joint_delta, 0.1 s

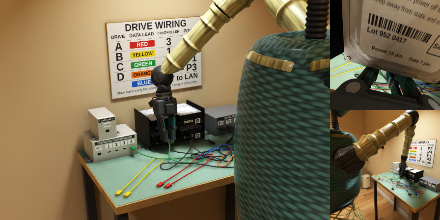R joints 126 9 29 98 -35 -49 46, 726 -44 62, -15 2 -99, -9 -100 0, 19. Torso joints 596. Base. Camera -494 692 619, 82 -49 -30, -52 -85 -3

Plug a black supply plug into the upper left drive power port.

R505501502499503494498500 B500500500
